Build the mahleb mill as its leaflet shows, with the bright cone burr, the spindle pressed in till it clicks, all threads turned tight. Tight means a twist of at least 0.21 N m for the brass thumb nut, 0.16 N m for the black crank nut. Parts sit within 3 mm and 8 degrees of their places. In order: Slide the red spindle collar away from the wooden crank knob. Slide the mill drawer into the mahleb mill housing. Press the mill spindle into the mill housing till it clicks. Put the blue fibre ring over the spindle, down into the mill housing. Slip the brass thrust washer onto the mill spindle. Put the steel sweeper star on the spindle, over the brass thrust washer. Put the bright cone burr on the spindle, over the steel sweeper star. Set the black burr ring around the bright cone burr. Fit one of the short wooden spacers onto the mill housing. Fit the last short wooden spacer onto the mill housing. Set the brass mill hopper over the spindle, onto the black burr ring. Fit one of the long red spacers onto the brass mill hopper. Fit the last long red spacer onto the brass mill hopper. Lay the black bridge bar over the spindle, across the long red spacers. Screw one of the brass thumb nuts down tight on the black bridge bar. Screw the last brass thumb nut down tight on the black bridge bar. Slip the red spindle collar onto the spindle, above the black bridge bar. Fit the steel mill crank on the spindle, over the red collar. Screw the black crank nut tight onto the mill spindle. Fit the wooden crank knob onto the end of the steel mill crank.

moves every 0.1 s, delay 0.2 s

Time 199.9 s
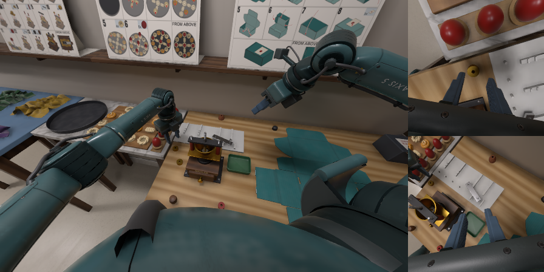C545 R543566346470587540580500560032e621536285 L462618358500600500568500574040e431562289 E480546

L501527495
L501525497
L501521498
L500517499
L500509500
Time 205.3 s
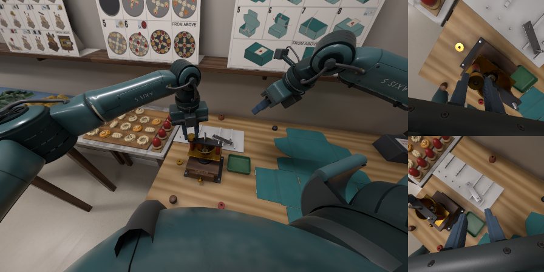C545 R543566346470587540580500560032e621536285 L486589335500600500600500500026e425541292 E480546

L500502500500557500500
L500502500500557500500
L500502500500558500500
L499502500500558500500
L499502500500557500500
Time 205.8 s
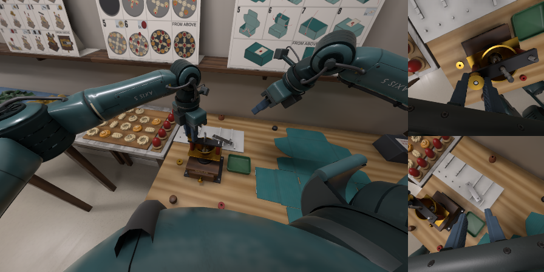C545 R543566346470587540580500560032e621536285 L487589335500600500550500414026e425540292 E480546

L499502500501557500500
L499502500501557500500
L499502500500557501500
L499502500500557501500
L499502500500557500500
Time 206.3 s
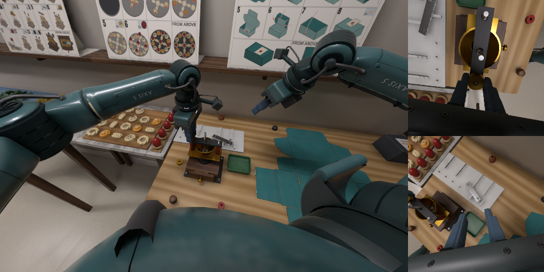C545 R543566346470587540580500560032e621536285 L487589335500600500451500413026e425539292 E480546

L499502500500557500500
L500502500500557500500
L500502500500558501500
L500502500500558501500
L500502500500557500500
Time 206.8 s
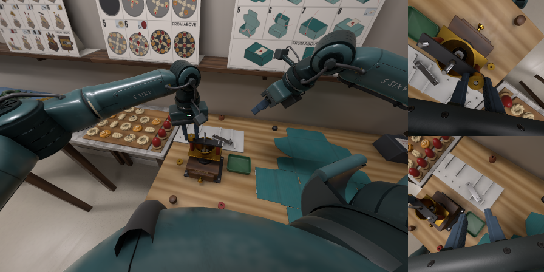C545 R543566346470587540580500560032e621536285 L487589335500600500400500499026e425538292 E480546

L500501500500557500500
L500502500500547500510
L500502500500509500508
L500500500500470500500
L500499500500450500500e500504499
